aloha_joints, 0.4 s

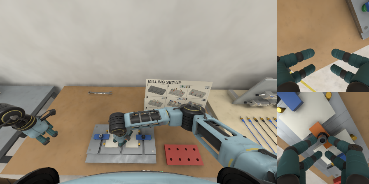R joints 56 3 -93 103 56 -93 138, 272 84 85, 0 0 -100, 78 -62 0, 21, tips 18 -19 131, 19 18 131, -19 12 129, -19 -9 128. L joints 82 115 -100 129 -99 75 -110, 273 450 161, 0 1 -100, -58 -82 -1, 29, tips 19 23 109, 19 -23 109, -19 -23 109, -19 23 109. Torso joints 822. Base. Head 0 50. Camera 129 3 668, 65 0 -76, 0 -100 0
[1.436, 2.001, -1.746, 2.253, -1.726, 1.302, -1.916, 0.26, 0.019, 0.023, 0.109, 0.019, -0.023, 0.109, -0.019, -0.023, 0.109, -0.019, 0.023, 0.109, 0.980, 0.050, -1.620, 1.790, 0.975, -1.625, 2.407, 0.19, 0.018, -0.019, 0.131, 0.019, 0.018, 0.131, -0.019, 0.012, 0.129, -0.019, -0.009, 0.128, 0.822, 0.000, 0.000, 0.000, -0.001, 0.868]

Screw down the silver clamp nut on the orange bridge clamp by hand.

[1.436, 2.001, -1.746, 2.253, -1.726, 1.302, -1.916, 0.26, 0.019, 0.023, 0.109, 0.019, -0.023, 0.109, -0.019, -0.023, 0.109, -0.019, 0.024, 0.108, 1.032, 0.059, -1.653, 1.788, 1.019, -1.584, 2.099, 0.20, 0.018, -0.020, 0.131, 0.019, 0.019, 0.131, -0.019, 0.019, 0.131, -0.019, -0.019, 0.131, 0.822, 0.000, 0.000, -0.001, 0.000, 0.868]
